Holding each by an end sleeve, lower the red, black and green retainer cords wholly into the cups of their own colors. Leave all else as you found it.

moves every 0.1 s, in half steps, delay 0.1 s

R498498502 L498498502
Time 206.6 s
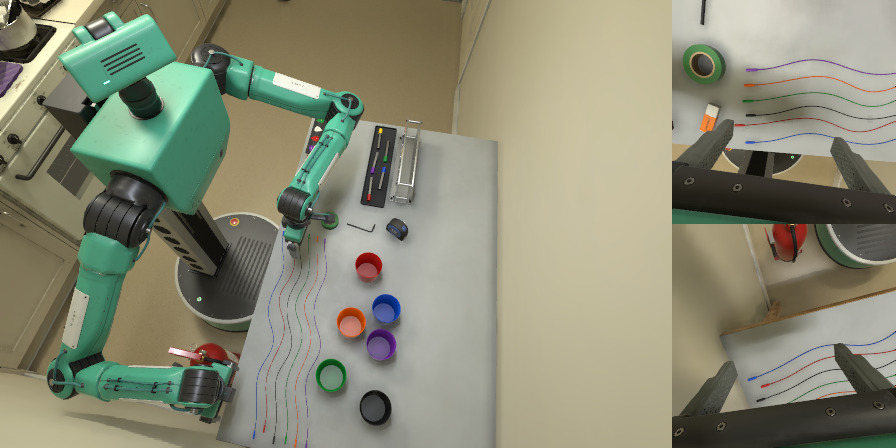C563 R429771263500600500528500596110e342747273 L473766370500600501472501404110e507720456

R498496502 L498496502
R498488502e502490498 L498488502e500490498
R498478502e502480500 L498480502e500480500
R498470502e502470500 L498470502e500472500
R498462502e502462500 L498464502e500466500
R498454502e502458498 L498456502e500458498
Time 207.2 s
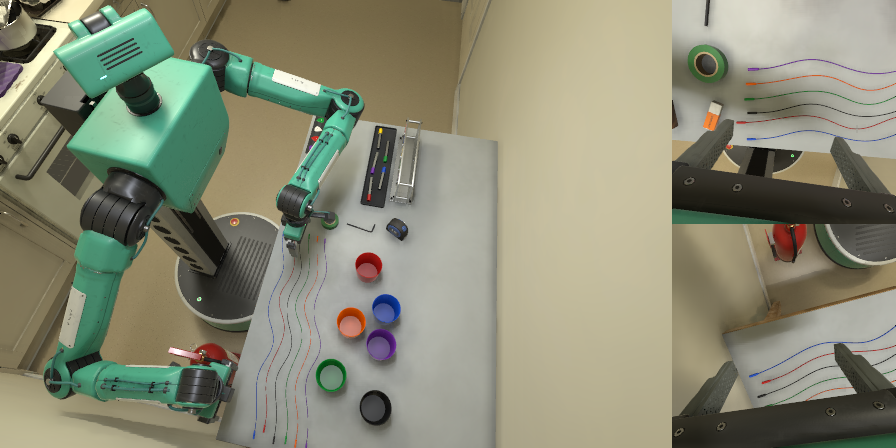C563 R429768263499600500528500596110e342743273 L473763370500600501472501404110e507716456

R498448502e505456495 L498448502e502454498
R498450502e505458495 L498450502e502456498
R498456502e504460497 L498458502e500462498
R498458502e502460498 L498460502e500462498
R498462502e502462500 L498462502e500464500
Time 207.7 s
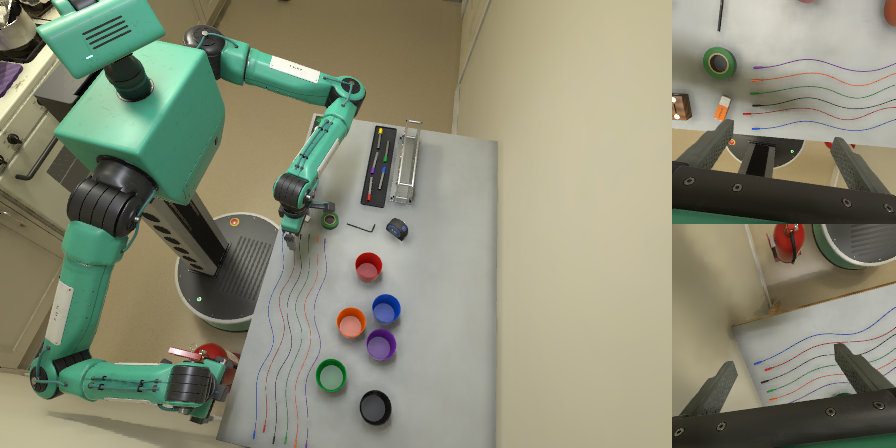C563 R429755263500600500528500596110e342731273 L473749370500600501472501404110e507704456

R498460502e502460500 L498460502e500462500
R498456502e504458497 L500456502e500458500
R498458502e504460497 L500458502e500460500
R499460504e502462500 L498462502e500464500
R499458504e502458498 L498460502e500462498
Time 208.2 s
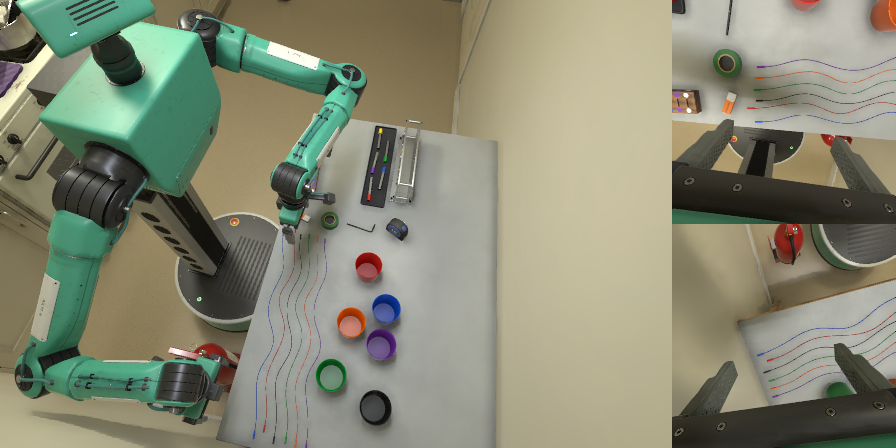C563 R429744263499600500528500596110e342720273 L473738370500600501472501404110e507693456

R498458502e502458498 L498458502e500460498
R498458502e504460497 L499458504e500460500
R498458502e504462499 L499460504e500462500
R498460502e502462500 L498462502e500462498
R498460502e502458498 L498460502e500462498
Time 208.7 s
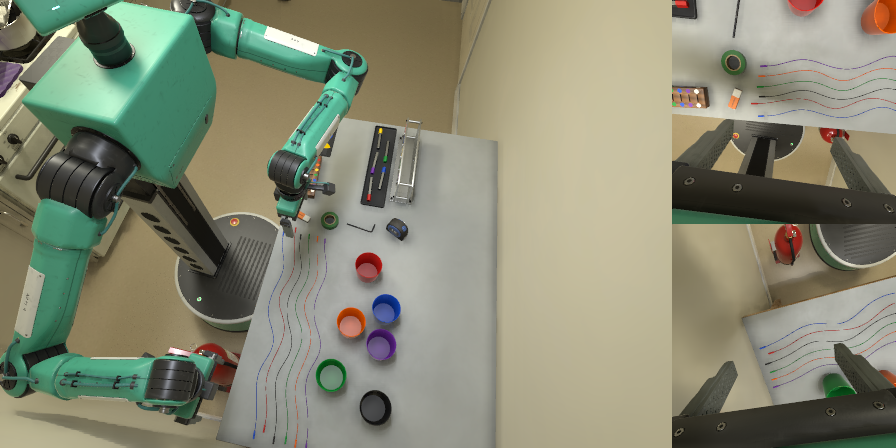C563 R429733263499600500528500596110e342709273 L473727370500600501472501404110e507682456

R498458502e502458498 L498458502e500462498
R498458502e504460499 L498458502e500460498
R498456502e504460499 L498458502e500460498
R499456504e502458498 L498458502e500460498
R499458504e502458498 L498460502e500460500
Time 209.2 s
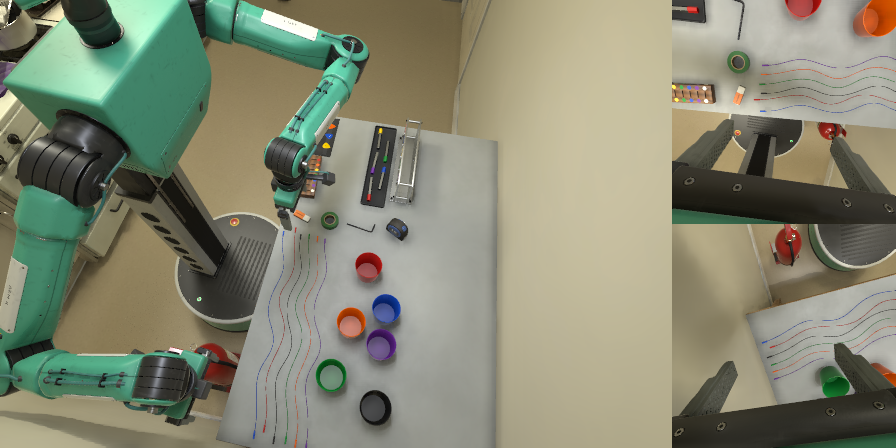C563 R429721263499600500528500596110e342698273 L473716370500600501472501404110e507671456

R498458502e502458498 L497458505e500458500
R498458502e502458500 L499458504e500460500
R498462502e500460500 L498462502e498462500
R498468502e498462502 L498470502e498464500
R498478502e500472500 L498478502e498474500
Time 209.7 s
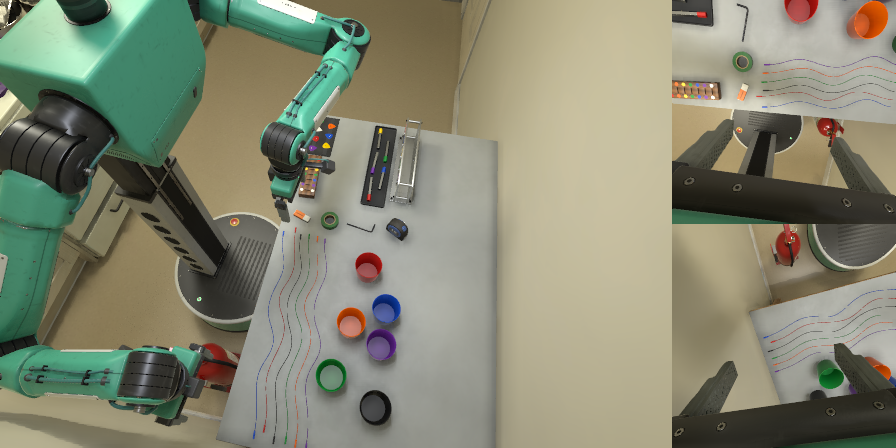C563 R429710263500600500528500596110e342687273 L473705370500600501472501404110e507660456

R498486502e502486498 L498486502
hold
hold
hold
hold
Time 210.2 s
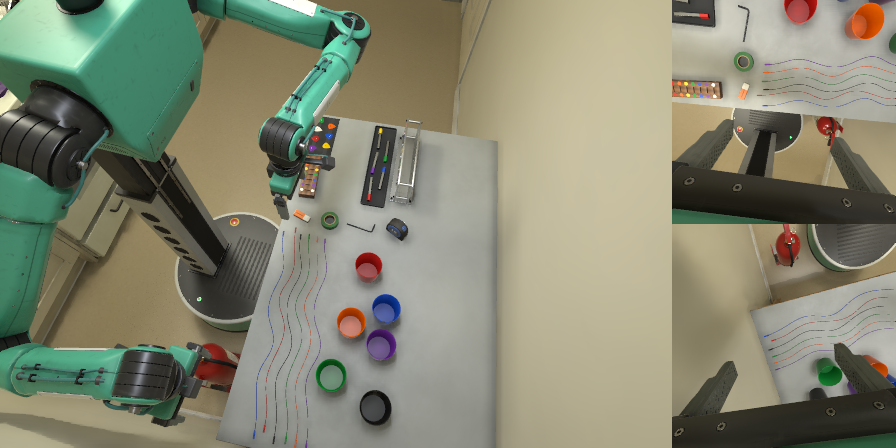C563 R429708263499600500528500596110e342683273 L473703370500600501472501404110e507656456

hold
R499500506
R504510514500496500500
R514524526498492500500e511510502
R520538537498488500500e517518507
R529550552498482500500e522522509
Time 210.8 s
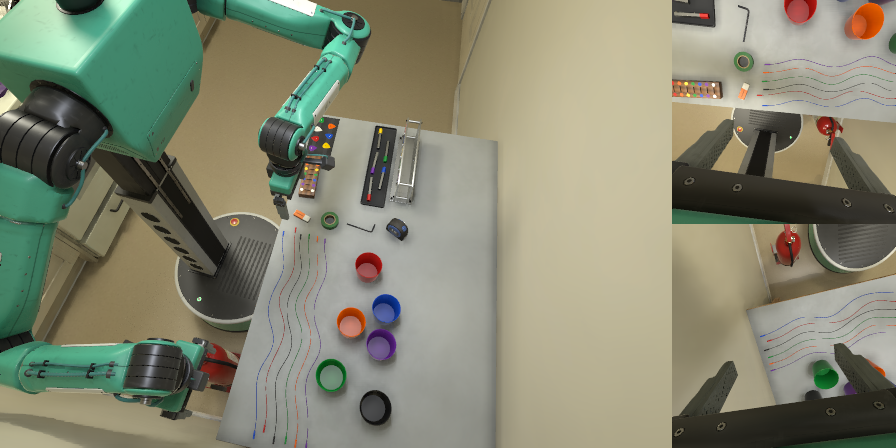C563 R431712266499600499524501597110e343684274 L473702370500600501472501404110e507656456

R533556566498478500500e526524510
R534560576498474498500e528528512
R538562587497470496500
R537560593499468496500
R534556600499468494500
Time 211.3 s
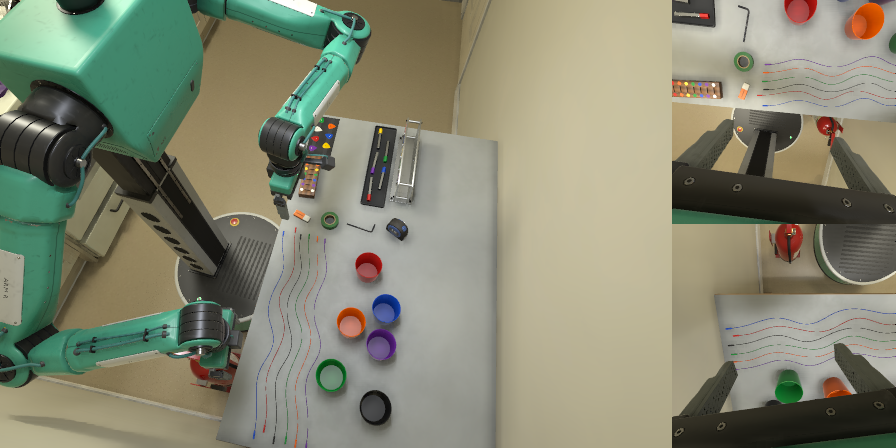C563 R441729286500600497499503600110e350691277 L473702370500600501472501404110e507656456

R530550601499468494500e535526517
R526540599499468492500e534520511
R522532590499470492500e530520511
R516526576501476494500e526518512
R510518561501482494500e520512509
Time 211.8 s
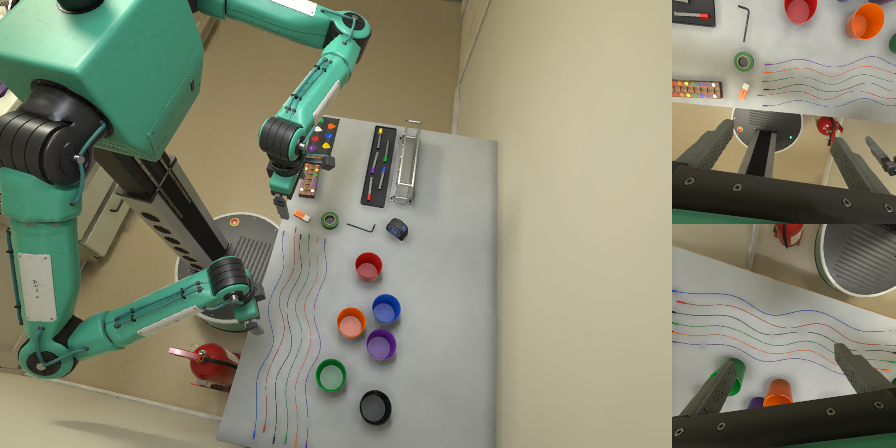C563 R449742312507600497470505595110e359699281 L473702370500600501472501404110e507656456

R505510546501486496500e515508506
R502504526500492498500
hold
hold
hold
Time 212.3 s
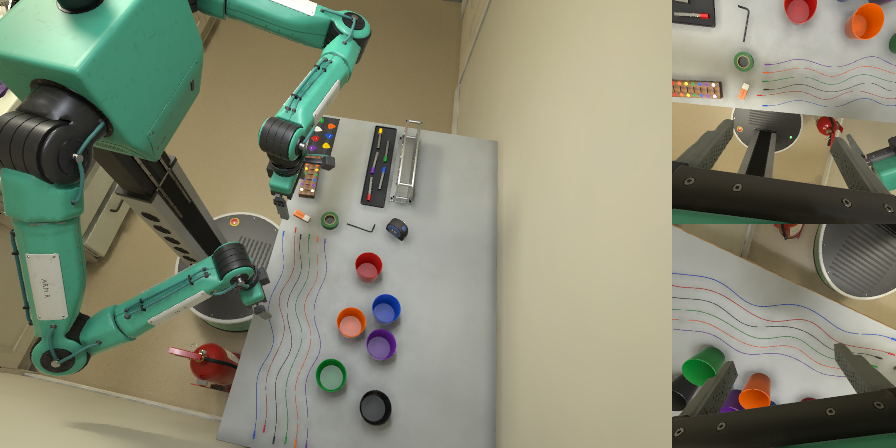C563 R451744320510600498462506592110e362701282 L473702370500600501472501404110e507656456

hold
R496496503
hold
hold
R501502522500492500500 L509496519
R505510546500484500485 L524494537
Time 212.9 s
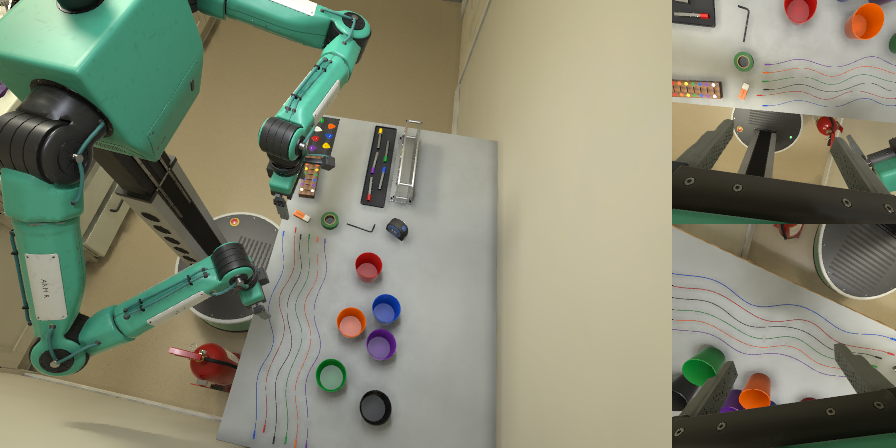C563 R450744320510600498462506592110e362700282 L473702370500600501472501404110e507656456

R511518571498476502500 L539492555
R514524591497470505475 L547490567
R516528601497464505500 L554490574
R516528603499462506472 L554490574
R516528603501464506500 L552488573
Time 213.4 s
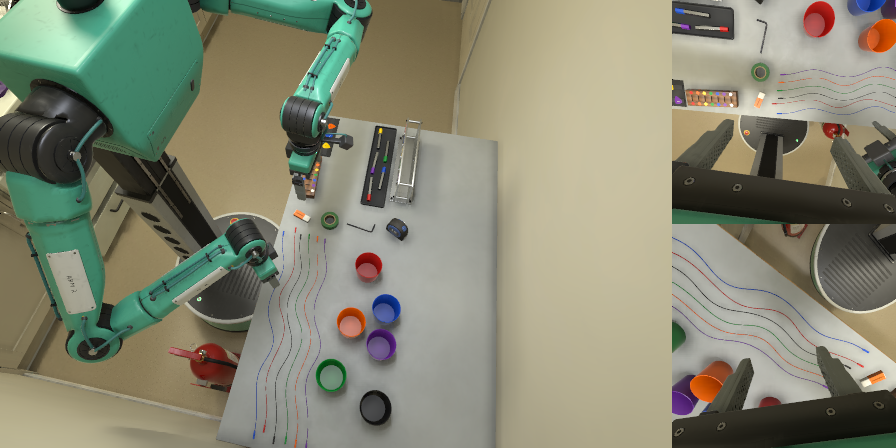C563 R454750340507600498440506580071e373708290 L485701384500600501472501404110e508654474

R516528601501464506475 L552490573e493478580
R514528601501462506500 L552490573
R516528601501464506490 L552488573
R516530603501464504500 L554488574
R516532601500464502500 L554490572
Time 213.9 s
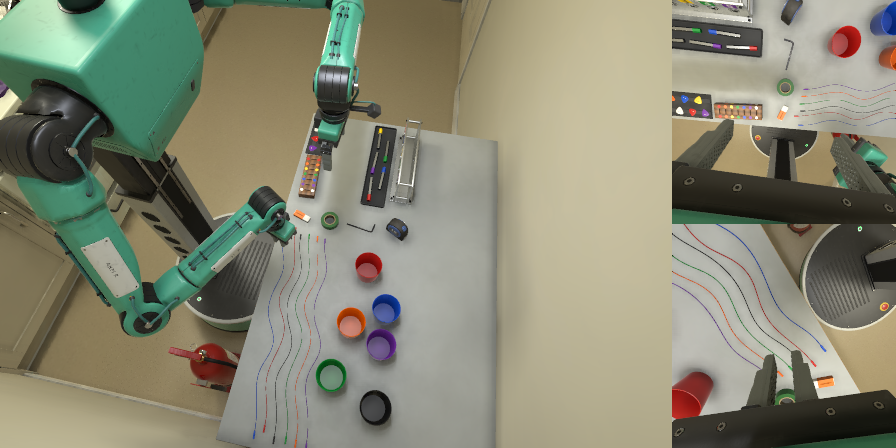C563 R459758368501600500416501554016e391717306 L500698404499600501472500404110e505649497

R515544593500462502500 L552490573
R513558581502462500500 L552490571
R509574559502464500500 L554488570500500498500e475480557
R504582538502468500500 L553488568e476480550
R501570518502478500500 L551488569e475484547
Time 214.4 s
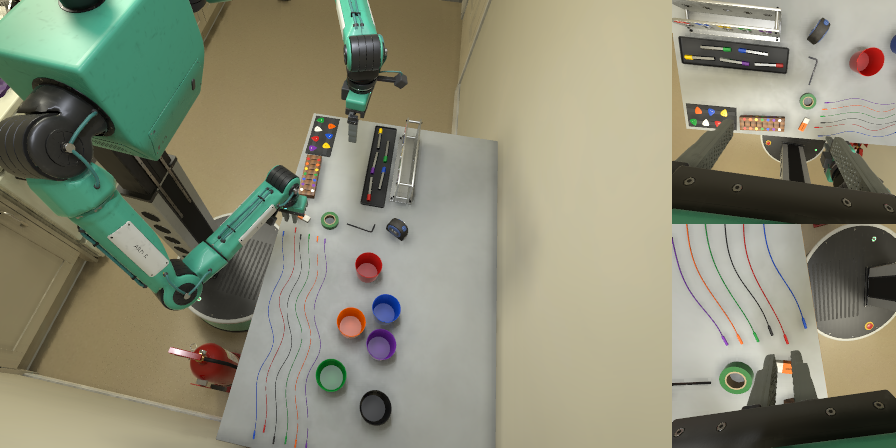C563 R464773391500600500402500520016e404719320 L516696424500600500472500404110e498645515

R498550502502488498500 L547490565e478488538
R498526498 L537492553
R497508496500500500500 L526494536
L513494516
L503496504
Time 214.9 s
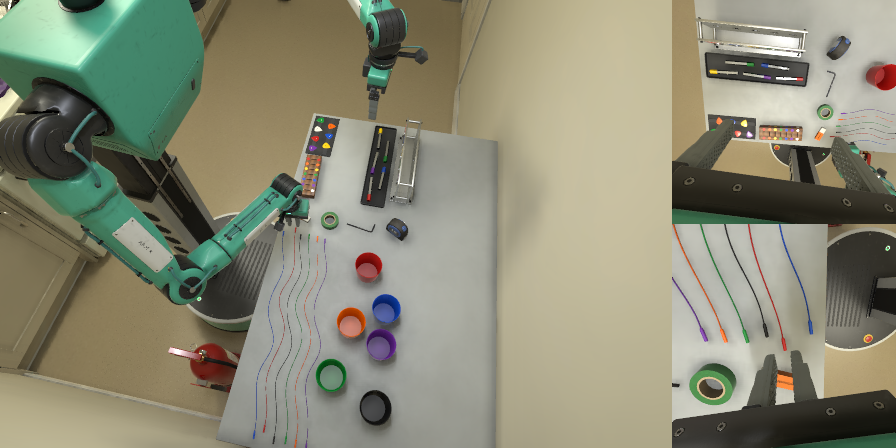C563 R464785394500600500400500509016e405720322 L529694440500600500472500404110e493641526

hold
hold
hold
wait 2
R498500498 L493496497
hold
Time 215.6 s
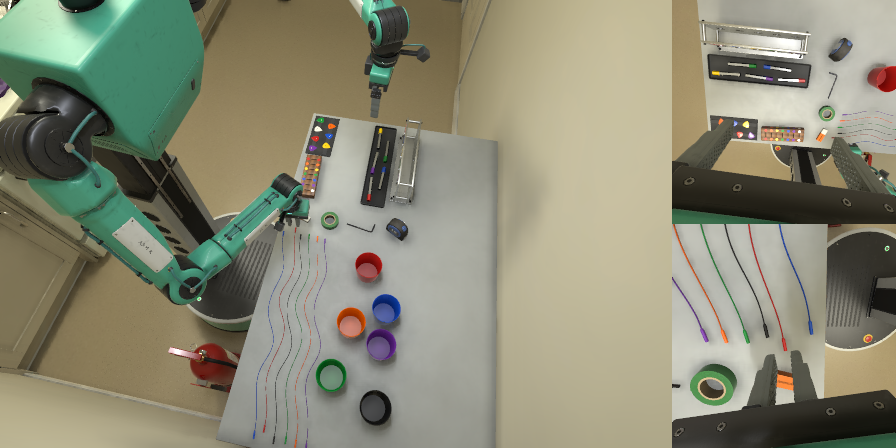C563 R464785394500600500400500509016e405720322 L530693441500600500472500404110e492641526

hold
hold
R498514498
R498530498
R498540500500498500500
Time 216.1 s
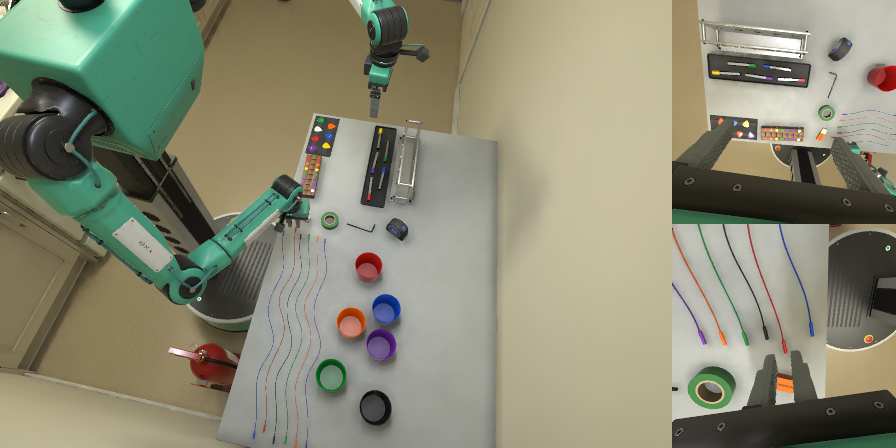C563 R464788394500600500400500509016e405720323 L529693441500600500472500404110e492641526

R498544500
R498536498
R498524498
R498510500
R496502499
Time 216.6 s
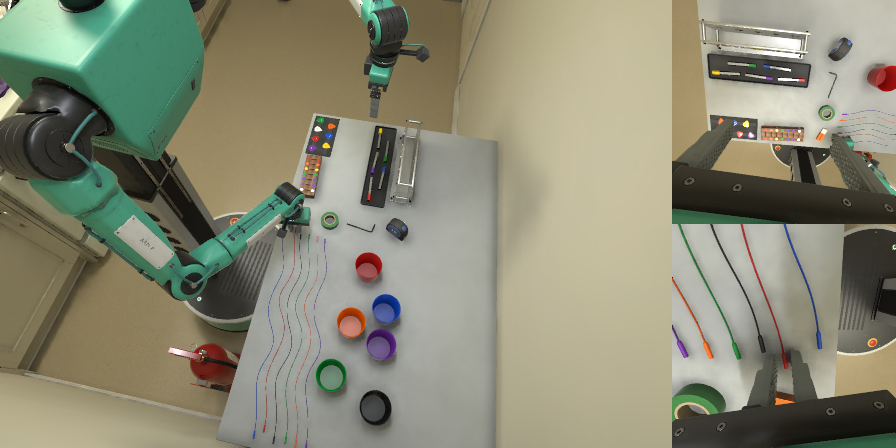C563 R464797394500600500400500508016e405720325 L529693441500600500472500404110e492641526

hold
R498498498502500500484
hold
hold
hold
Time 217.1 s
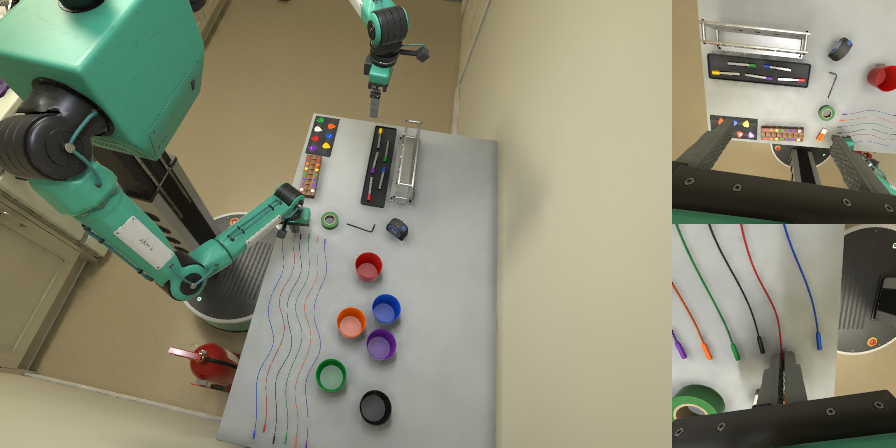C563 R464797394500600501400500508004e405720325 L529693441500600500472500404110e492641526

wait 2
R498470500
R498438500
R499418504
R500404510
R500392514
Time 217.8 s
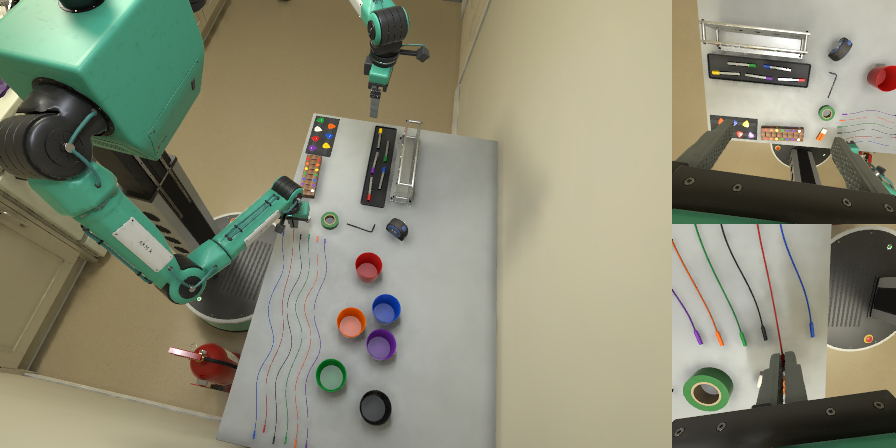C563 R464788394500600501400500508004e405720323 L529693441500600500472500404110e492641526

R499386518 L498498498
R499380520
R499374520
R497376519
R499372518500498500500e582464505
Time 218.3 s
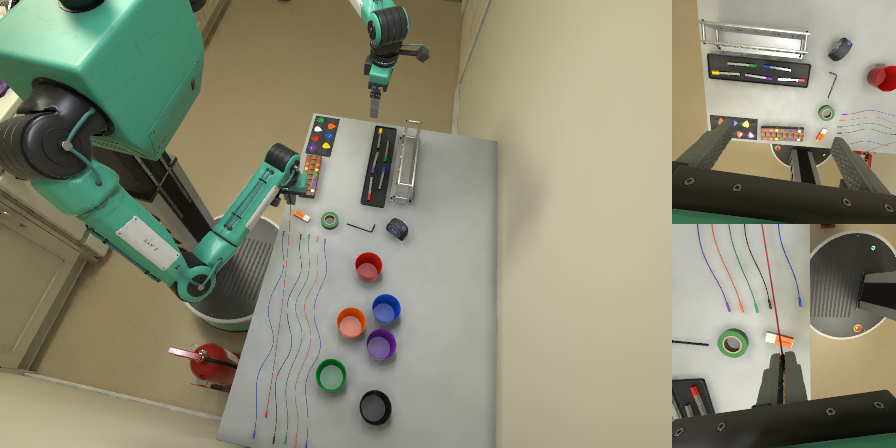C563 R465754399500600501400500509004e412718324 L529693441500600500472500404110e492641526

R499370518e615434486
R500370514e623418484
R498368512e623402486
R496368511e621386487
R495370509e608380491
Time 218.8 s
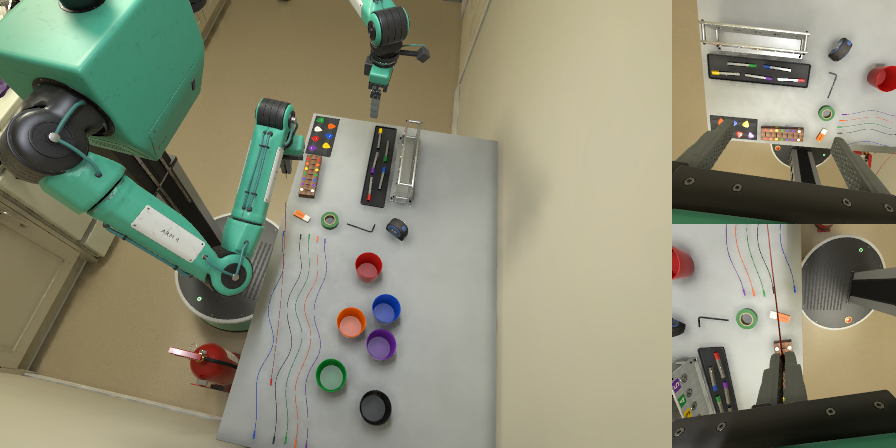C563 R465719404501600501400501508004e440700322 L529693440500600500472500404110e492641526

R495370505e594374493
R495378497500500500500e581362485
R494382489500498500500e568346471
R492392475e546344456
R492402461e521350444
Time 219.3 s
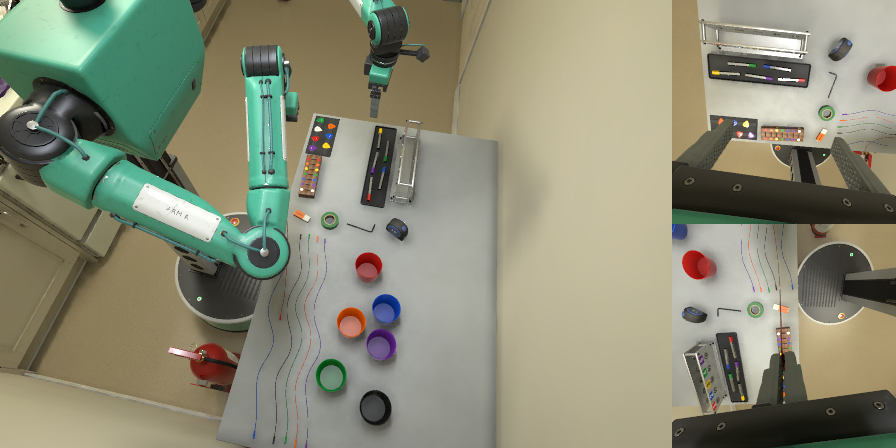C563 R465685404501600500400501507004e465663317 L529693441500600500472500404110e492641526

R491416443e498358423
R490430427e473370409
R488442411500500500500e449376397 Le502500498
R488452401498500500500e432406393
R487460393e423456399
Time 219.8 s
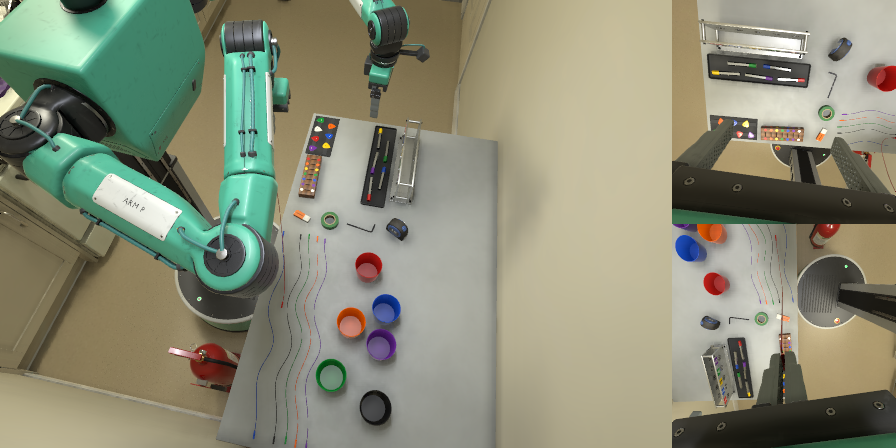C563 R463664386501600500400501507004e461625295 L529693441500600500472500404110e492641526

R489464390e409458399
R491462394498500500500e407462410
R492458400e411480427
R494452414
R498444425498500498500e428470457
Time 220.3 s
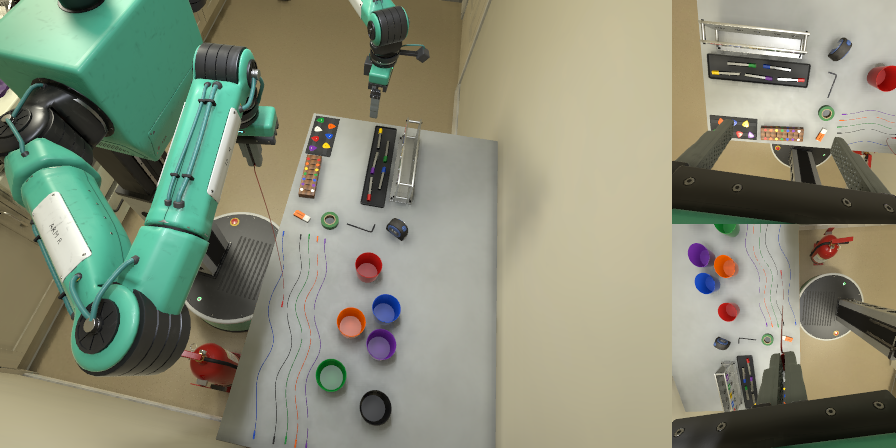C563 R461654360500600499400501507004e437614270 L529693440500600500472500404110e492641526

R505438441496500499500e443456473
R513432453e455450485
R524434470e473450498
R536432482e490444512
R548436496e508444523
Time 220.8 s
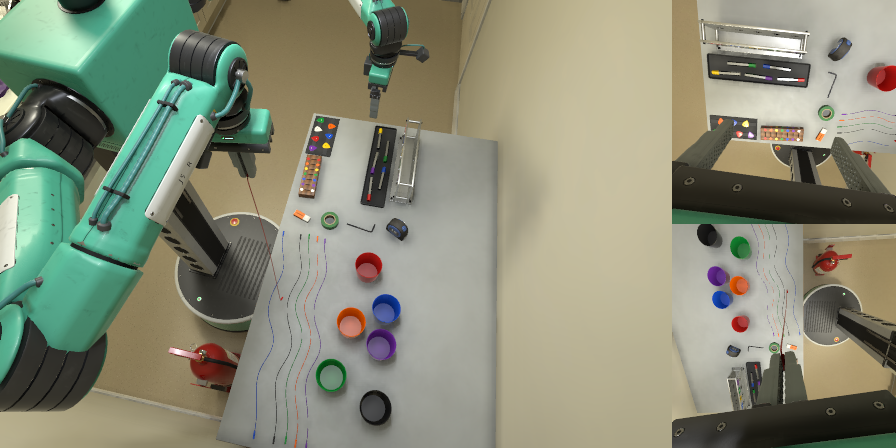C563 R464636342501600498400501508004e422602263 L529693440500600500472500404110e492641526

R560440509498500498500e522442535
R572448521e536444547
R582452530e549456553
R587458535e558466560
R587468539e551460565
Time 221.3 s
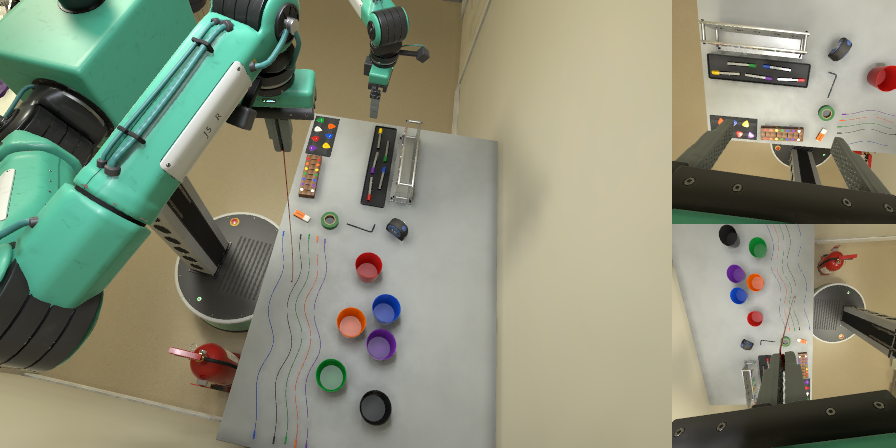C563 R483621344501600497400501508004e429587273 L529693440500600500472500404110e492641526

R585478537e549464565
R579484536e552482563
R572492533e552496557
R567500528e547504553
R562506522
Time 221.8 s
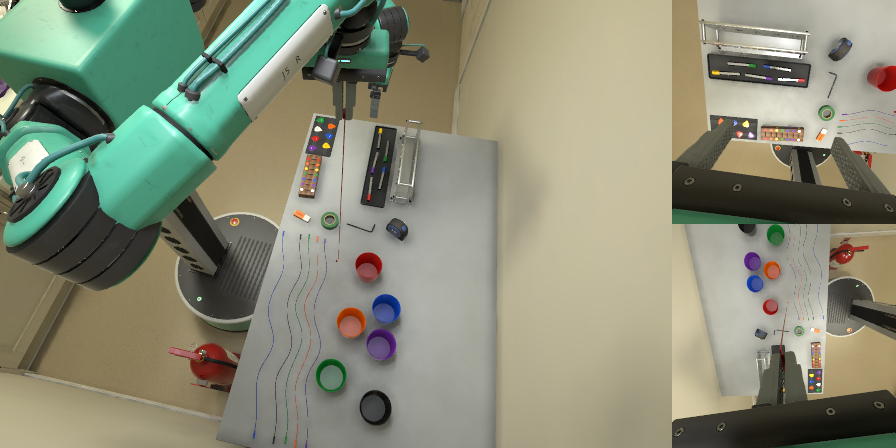C563 R506615354501600496400501508004e442579290 L529693441500600500472500404110e492641526

R558508519500498498500
R551504516
R544502511
R525502506
hold
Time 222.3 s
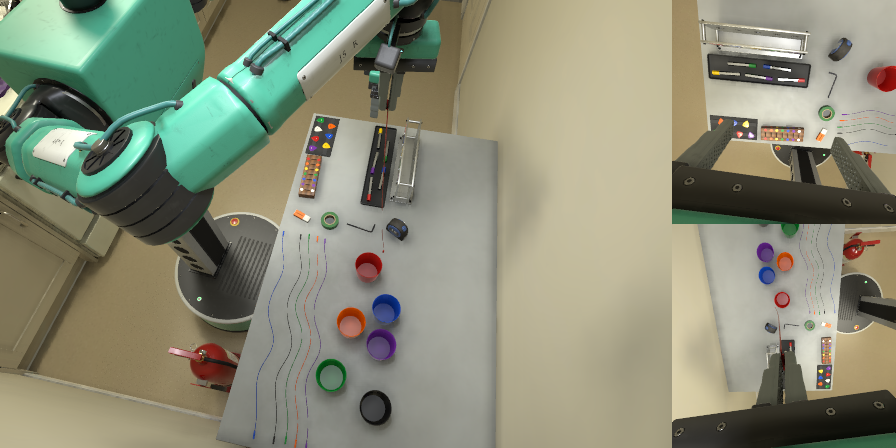C563 R523616359501600496400502507004e452581302 L529693441500600500472500404110e492641526

hold
hold
hold
hold
hold
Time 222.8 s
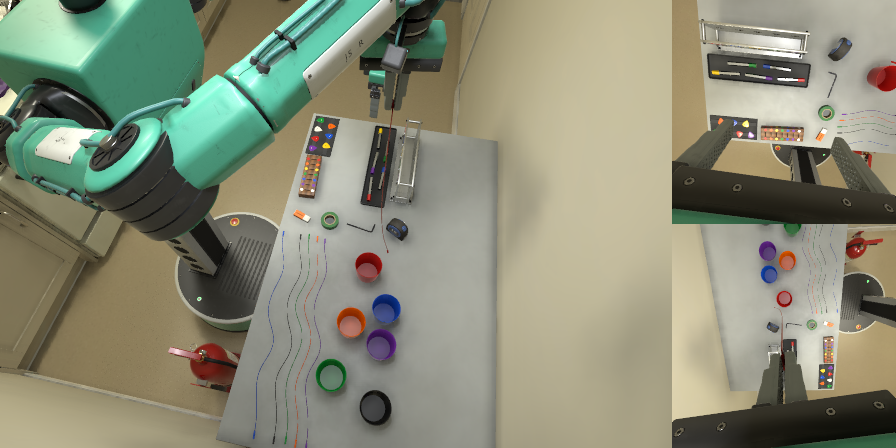C563 R524616359502600496400502507004e453582302 L529693440500600500472500404110e492641526

hold
hold
hold
hold
hold
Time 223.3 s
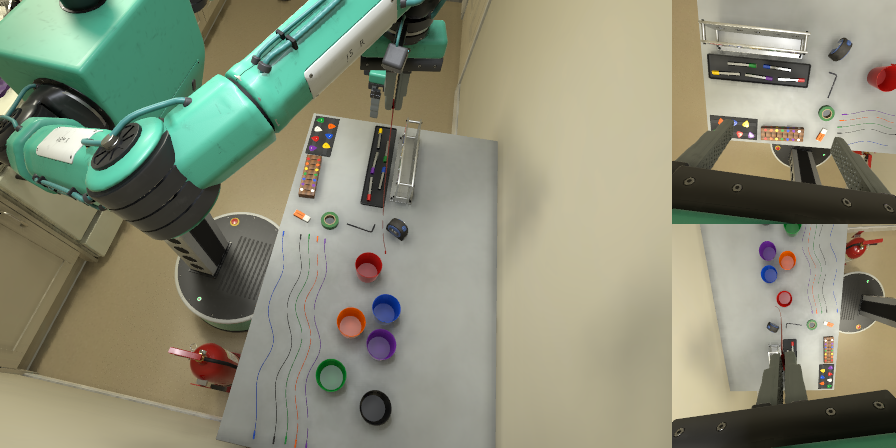C563 R524617359502600496400502507004e453582302 L529693441500600500472500404110e492641526

hold
hold
hold
hold
hold
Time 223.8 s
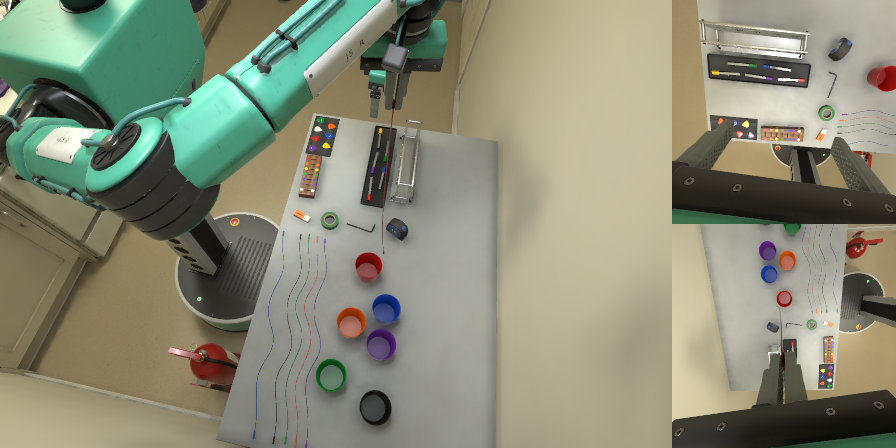C563 R524617359502600496400502507004e453582302 L529693441500600500472500404110e492641526

hold
hold
hold
hold
hold
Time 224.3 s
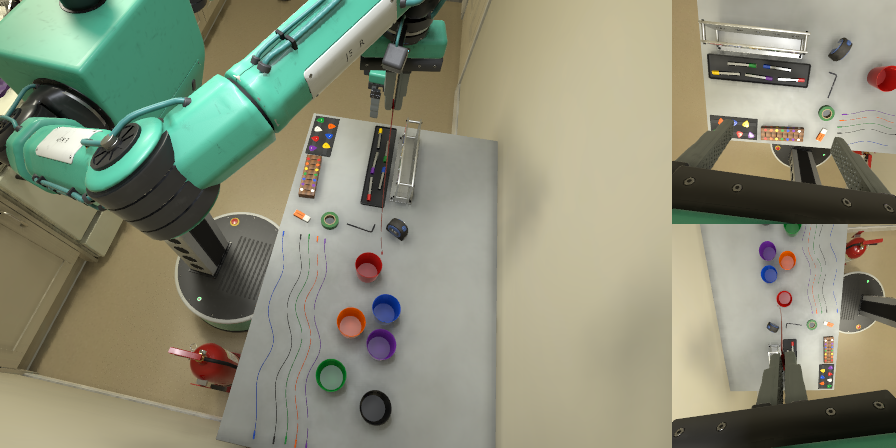C563 R524617359502600496400502507004e453582302 L529693441500600500472500404110e492641526

hold
hold
hold
hold
hold
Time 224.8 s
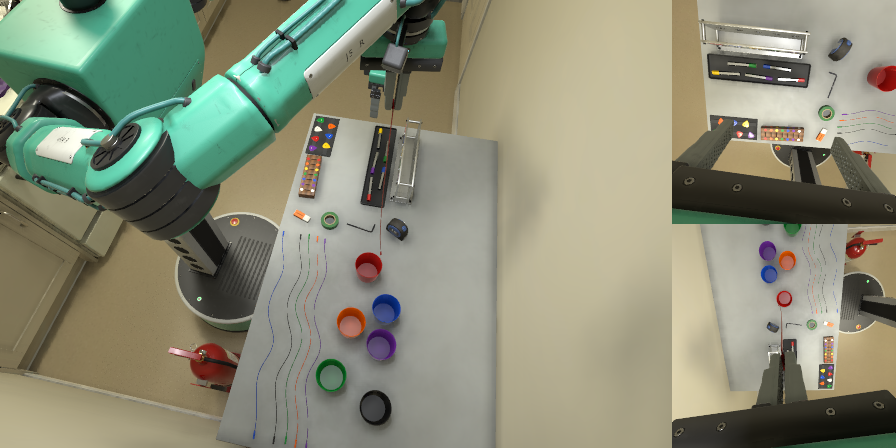C563 R524617359502600496400502507004e453582302 L529693441500600500472500404110e492641526

hold
hold
hold
hold
hold
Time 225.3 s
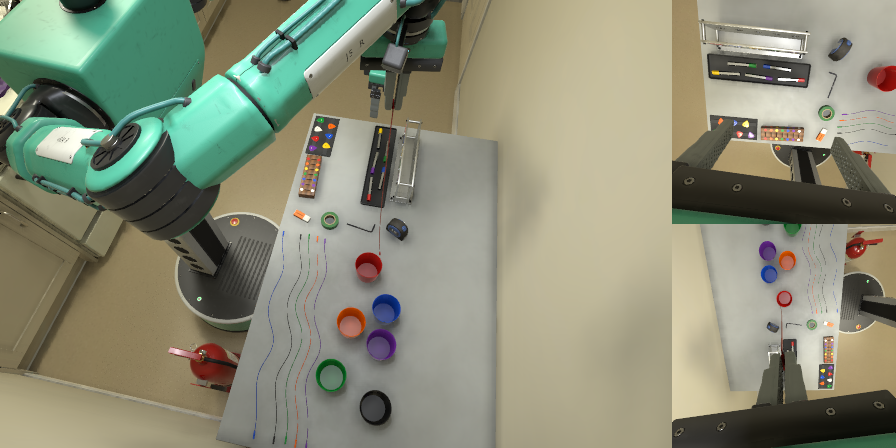C563 R524617359502600496400502507004e453582302 L529693441500600500472500404110e492641526

hold
hold
hold
hold
hold
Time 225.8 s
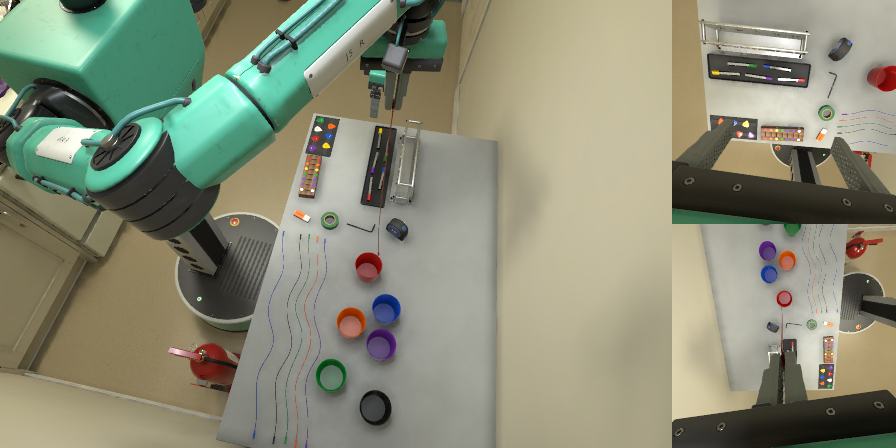C563 R524617359502600496400502507004e453582302 L529693441500600500472500404110e492641526

hold
hold
hold
hold
hold
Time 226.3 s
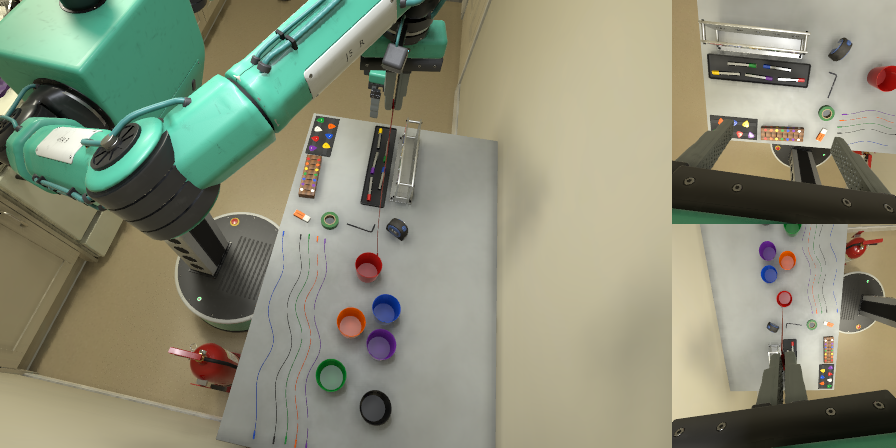C563 R524617359502600496400502507004e453582302 L529693441500600500472500404110e492641526

hold
hold
hold
hold
hold
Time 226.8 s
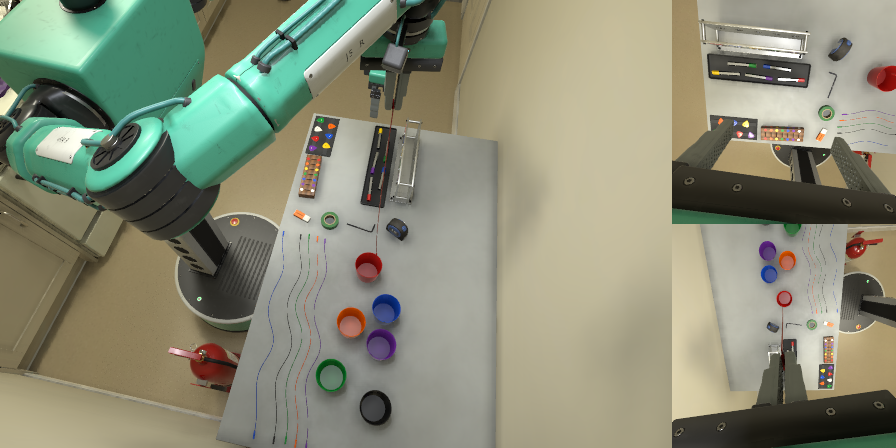C563 R524617359502600496400502507004e453582302 L529693441500600500472500404110e492641526

hold
hold
hold
hold
hold
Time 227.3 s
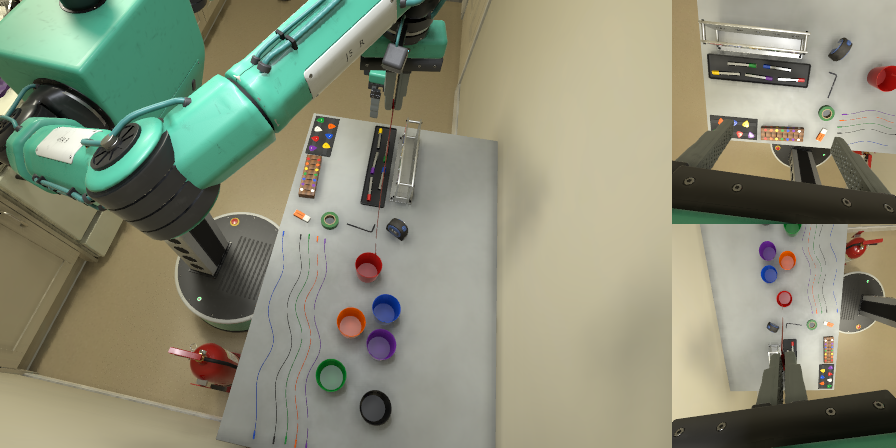C563 R524617359502600496400502507004e453582302 L529693441500600500472500404110e492641526

hold
hold
hold
hold
hold
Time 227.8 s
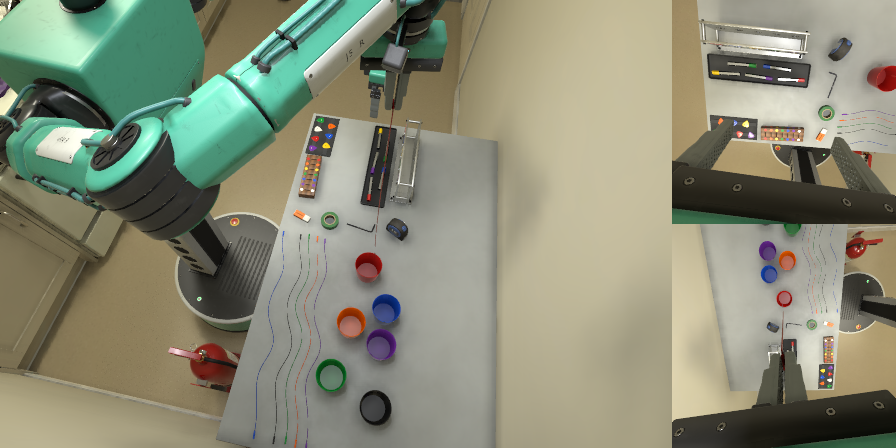C563 R524617359502600496400502507004e453582302 L529693441500600500472500404110e492641526

hold
hold
hold
hold
hold
